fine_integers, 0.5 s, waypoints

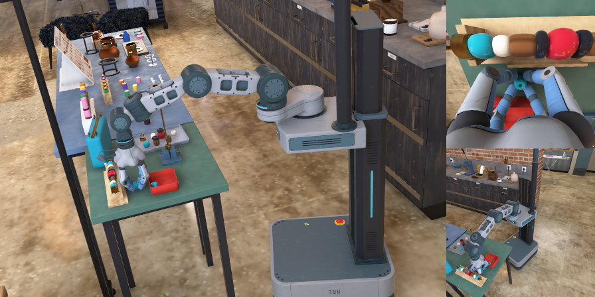R 701 250 20, 0 0 -100, -47 -88 0, 24, tips 0 -21 158, 21 0 158, 0 22 158, -22 0 158. Base. Camera 173 1872 1013, 10 -87 -47, -99 -5 -12
70144,25035,2018,30480,-7553,-52,2437,0,-2135,15760,2107,0,15805,0,2203,15802,-2164,0,15825,0,0,0

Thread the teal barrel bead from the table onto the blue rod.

69994,24918,6065,30479,-7551,-56,724,0,-1235,15360,907,0,15205,0,803,15202,-964,0,15225,15,-1,-2
